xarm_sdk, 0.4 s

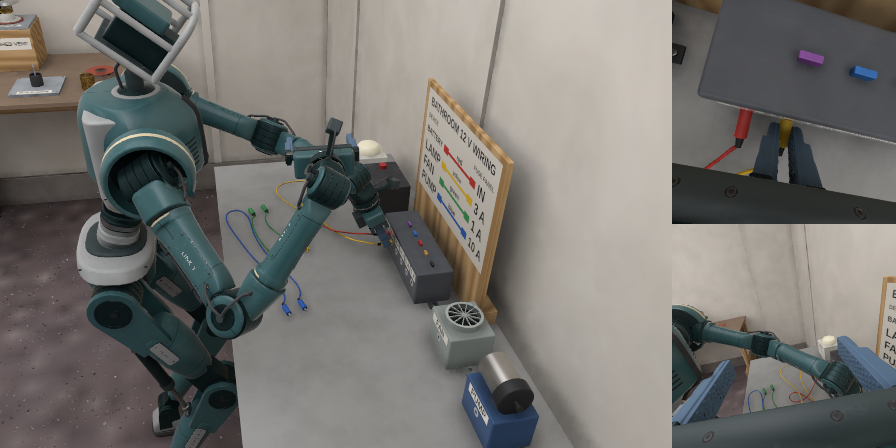R 389 -222 412, 12 99 -7, 99 -11 5, 110. L 591 -91 54, 42 -2 -91, 1 -100 3, 11. Base. Camera 167 -1312 957, 19 81 -56, 98 -21 3
right.set_servo_cartesian([389.4, -222.0, 411.6, 146.4, -85.1, 116.9])
right.set_gripper_position(850)
left.set_servo_cartesian([590.7, -91.4, 53.6, 178.4, -24.5, 1.3])
left.set_gripper_position(85)
base.move(0.0, 0.0, 0.0)

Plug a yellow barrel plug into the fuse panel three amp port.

right.set_servo_cartesian([389.4, -222.2, 411.6, 146.4, -85.1, 116.9])
left.set_servo_cartesian([588.1, -92.9, 52.6, 178.4, -24.6, 0.8])
left.set_gripper_position(186)
